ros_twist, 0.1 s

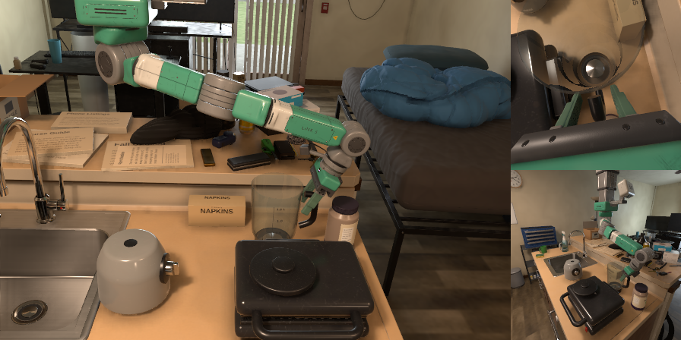R 510 -247 149, -45 0 -89, 0 100 0, 52. Base. Camera 296 -1264 801, 6 88 -48, 100 -4 5

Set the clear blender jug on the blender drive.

twist: {linear: {x: -0.003, y: -0.003, z: -0.006}, angular: {x: 0.00, y: 0.00, z: 0.00}}
gripper: {position: 0.052}
cmd_vel: {linear: {x: 0.000, y: 0.000}, angular: {z: 0.00}}
